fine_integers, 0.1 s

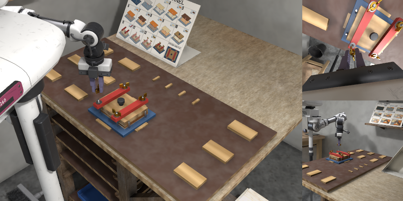R 547 -75 1022, -1 1 -100, 27 -96 -1, 17. Base. Camera -378 -644 1837, 72 28 -63, 36 -93 0
54654,-7487,102240,-31046,-4243,92,1692,0,0,0

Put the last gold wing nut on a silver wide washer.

54651,-7477,101640,-31130,-4254,60,0,-1,1,-1
